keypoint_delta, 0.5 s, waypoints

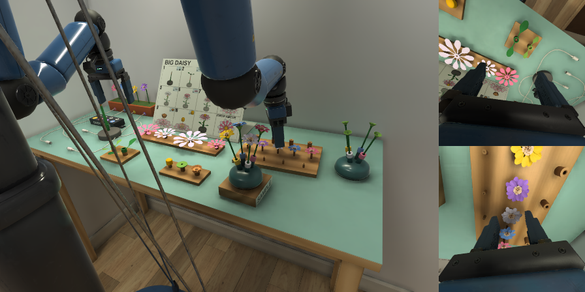R 160 388 725, 12 99 0, 4 0 100, 49. L -353 244 800, 2 99 10, -98 0 20, 94. Base. Camera 455, -3 48 88, 100 7 0

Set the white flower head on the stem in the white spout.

R500522500501500501500500501 L500500500 B500500500
